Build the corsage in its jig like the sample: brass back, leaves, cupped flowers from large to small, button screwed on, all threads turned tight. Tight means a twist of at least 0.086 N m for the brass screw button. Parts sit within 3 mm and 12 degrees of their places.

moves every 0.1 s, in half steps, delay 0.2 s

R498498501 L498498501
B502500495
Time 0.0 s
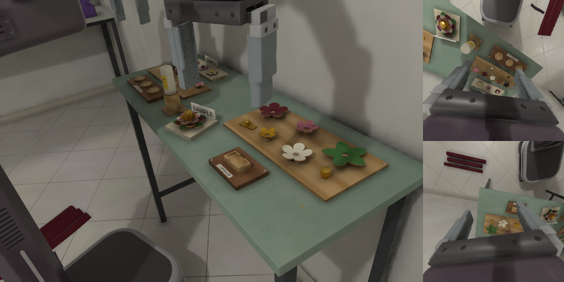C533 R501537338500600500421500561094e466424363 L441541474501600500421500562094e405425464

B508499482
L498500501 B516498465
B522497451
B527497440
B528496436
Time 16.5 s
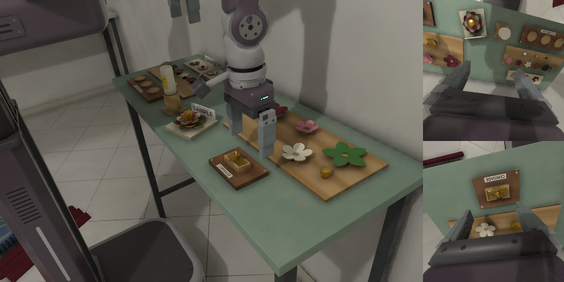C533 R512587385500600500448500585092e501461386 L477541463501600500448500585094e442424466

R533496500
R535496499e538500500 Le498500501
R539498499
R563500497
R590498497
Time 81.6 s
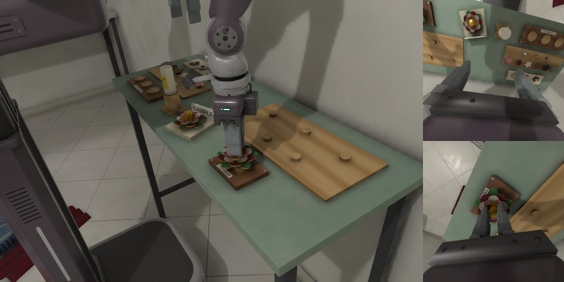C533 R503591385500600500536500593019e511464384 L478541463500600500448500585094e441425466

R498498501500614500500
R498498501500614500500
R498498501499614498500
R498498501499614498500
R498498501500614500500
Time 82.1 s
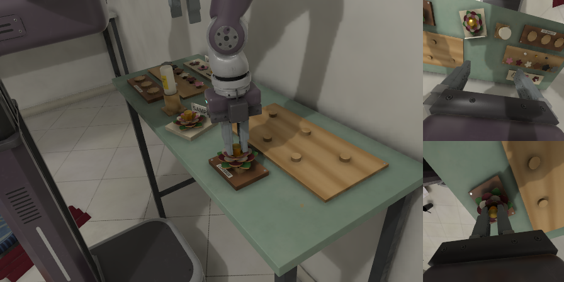C533 R503591385499600500599501512019e511464384 L478541463500600500448500585094e441425466

R498498501500614500500
R498498501499612498500
R498498501499608498500e506502499 Le500502500
R498498501500580500500
R498498501500550500510
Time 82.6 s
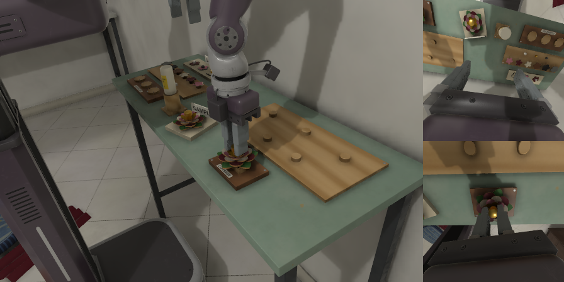C533 R503591385500600500557500418019e510464384 L478541463500600500448500585094e441425466

R498498501500524500509
hold
hold
hold
hold
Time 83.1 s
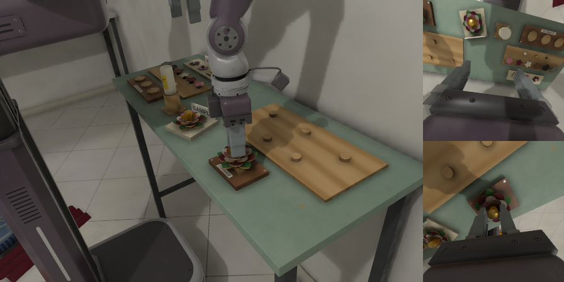C533 R503591385500600500517500401028e511464384 L478541463500600500448500585094e441425466

R497498499499450498500
R497498499499402498500
R498498501500388500500
R498498501500388500500
R496498502500386500500
R496498502500386500500
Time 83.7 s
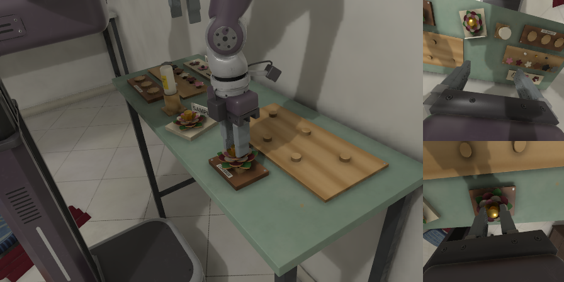C533 R503591385500600500568500427028e511464384 L478541463500600500448500585094e441425466

R497498499500386500500
R497498499500388500500
R498498501500388500500
R498498501500384500500
R498498501500384500500
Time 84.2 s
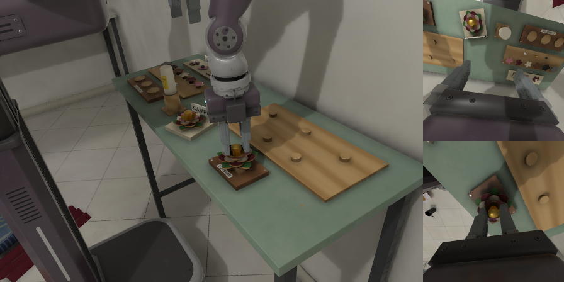C533 R503591385500600500597500526028e511464384 L478541463500600500448500585094e441425466

R498498501500386500500
R498498501500388500500e506500499 Le500502500
R496498500500388500500
R496498500500384500500
R498498501500386500500
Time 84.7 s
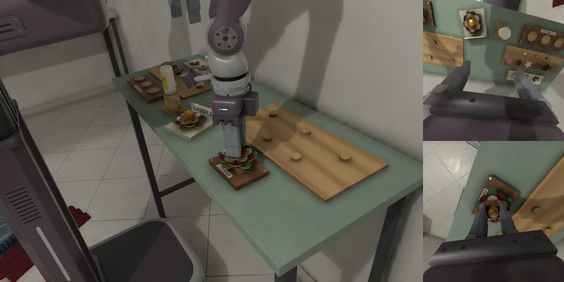C533 R503591385500600500522500597028e511464384 L477541463500600500448500585094e441425466

R498498501500386500500
R498498501500386500500
R498498501500384500500
R498498501500384500500
R498498501500386500500
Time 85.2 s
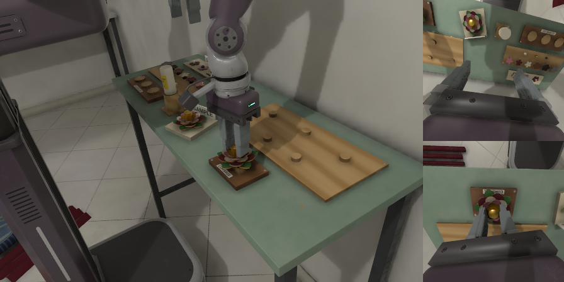C533 R503591385500600500424500565028e511464384 L478541463500600500448500585094e440425466

R497498499499386498500
R497498499499388498500
R496498502500386500500
R498498501500384500500
R498498501500392500500
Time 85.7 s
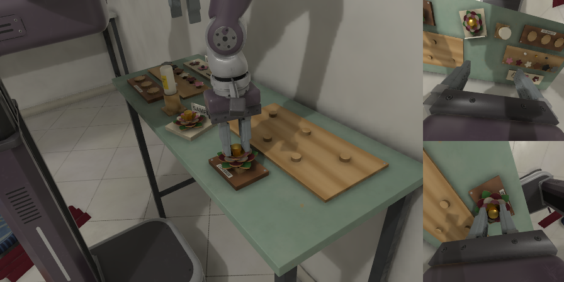C533 R503591385500600500407500463028e511464384 L478541463500600500448500585094e440425466

R498498501500420500500
R498498501500450500472
R497498499500476500500
hold
hold
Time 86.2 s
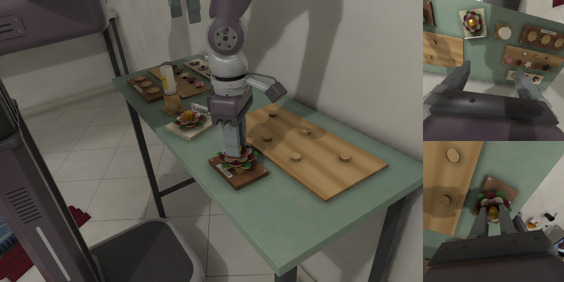C533 R503591385500600499466500406020e511464385 L478541463500600500448500585094e440425466

R498498501500510500500
R498498501500550500500
R496498502500592500500
R496498502499612498500
R498498501499616498500
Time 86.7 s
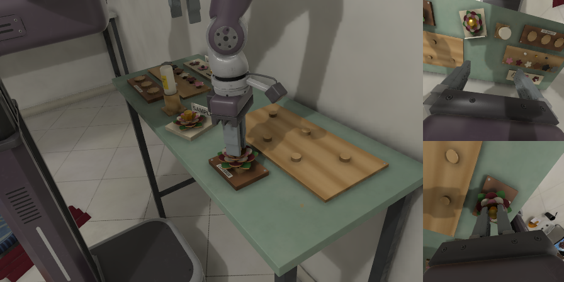C533 R503591385500600500454500411019e511464385 L478541463500600500448500585094e440425466

R498498501500616500500
R498498501500616500500
R498498501500616500500
R498498501500618500500
R498498501500618500500
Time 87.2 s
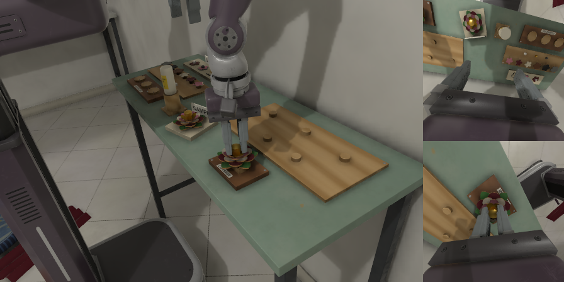C533 R503591385500600500400500499019e510464385 L478541463500600500448500585094e440425466

R498498501499616498500
R498498501499616498500
R498498501500616500500
R497498499500618500500
R497498499500616500500
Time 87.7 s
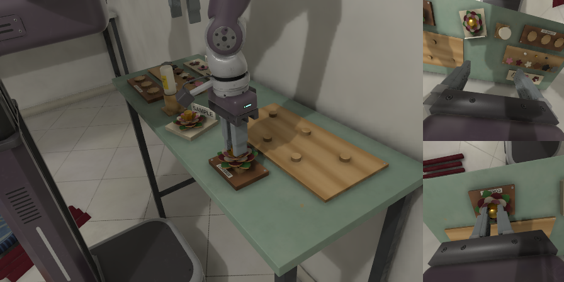C533 R503591385501600500455501589019e510464385 L478541463500600500448500585094e440425466

R498498501500616500500
R498498501500618500500
R498498501499616498500
R498498501499614498500
R498498501500616500500
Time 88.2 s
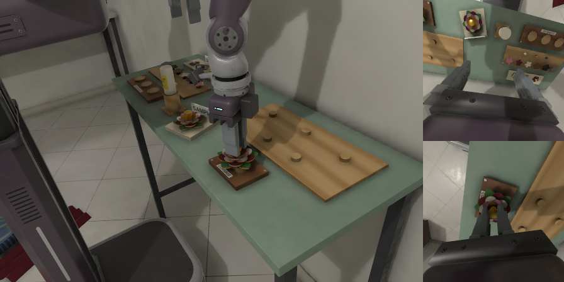C533 R503591385500600500560500580019e509464385 L478541463500600500448500585094e440425466

R497498499500610500500
R497498499500584500500
R498498501499552498500
R498498501499524498500
R498498501500508500500
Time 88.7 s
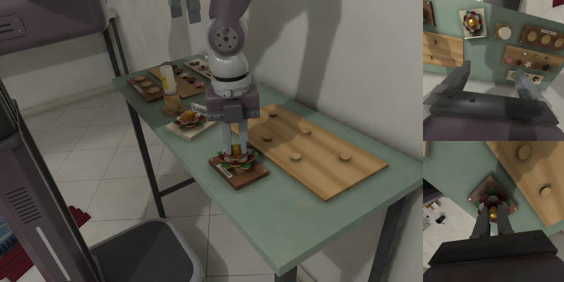C533 R503591385500600500600500493019e509464384 L478541463500600500448500585094e440425466

hold
hold
R497498499500544500500
R497498499500580500500
R498498501499558498500
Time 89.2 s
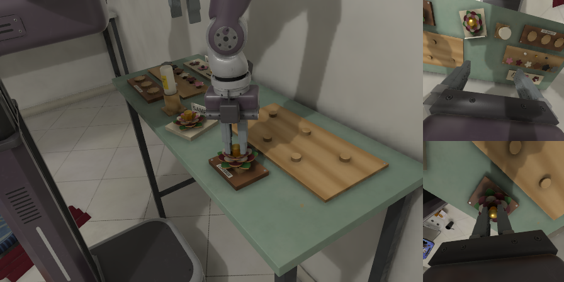C533 R503591385500600500599500483019e509464385 L478541463500600500448500585094e440425466

R498498501499522498500
hold
hold
R498498501500500500511
hold
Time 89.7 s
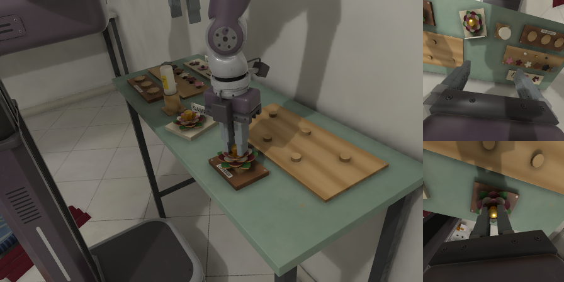C533 R503591385500600500585500447019e509464384 L478541463500600500448500585094e440425466

hold
hold
R496494502
R496474502
R498454501500500500530
R497436499
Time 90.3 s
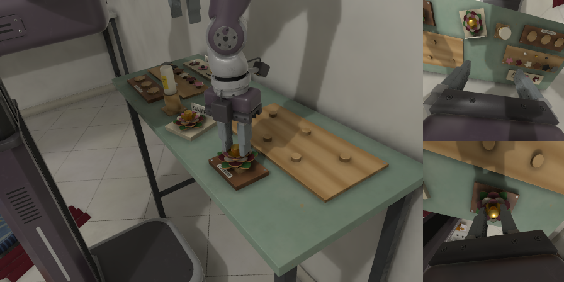C533 R503591385500600500585500447030e509464385 L478541463500600500448500585094e440425466

R496428500
R496438502
R498456501
R500476500
hold
